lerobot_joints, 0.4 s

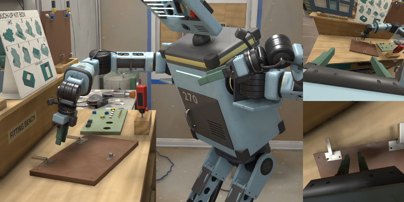R joints 118 32 -106 83 80 -79 100, 604 -227 80, 17 -18 -97, -73 -69 0, 24. L joints 113 117 -58 135 145 -50 -33, 330 332 397, 61 -69 -39, -75 -66 -1, 110. Torso joints 428. Base. Camera 1011 1200 600, -48 -84 -24, -87 50 0
{"right_j1.pos": 117.7, "right_j2.pos": 31.7, "right_j3.pos": -105.8, "right_j4.pos": 83.3, "right_j5.pos": 80.0, "right_j6.pos": -78.6, "right_j7.pos": 100.4, "right_grip.pos": 22, "left_j1.pos": 112.8, "left_j2.pos": 116.7, "left_j3.pos": -58.3, "left_j4.pos": 135.2, "left_j5.pos": 144.6, "left_j6.pos": -50.2, "left_j7.pos": -32.7, "left_grip.pos": 100, "t1.pos": 427.9, "forward.pos": 0.0, "left.pos": 0.0, "turn_left.pos": 0.0}

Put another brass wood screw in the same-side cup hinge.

{"right_j1.pos": 119.8, "right_j2.pos": 49.9, "right_j3.pos": -107.7, "right_j4.pos": 103.5, "right_j5.pos": 77.6, "right_j6.pos": -78.2, "right_j7.pos": 100.6, "right_grip.pos": 26, "left_j1.pos": 112.7, "left_j2.pos": 116.7, "left_j3.pos": -58.3, "left_j4.pos": 135.2, "left_j5.pos": 144.5, "left_j6.pos": -50.1, "left_j7.pos": -32.7, "left_grip.pos": 100, "t1.pos": 428.4, "forward.pos": -0.2, "left.pos": 0.1, "turn_left.pos": 0.0}
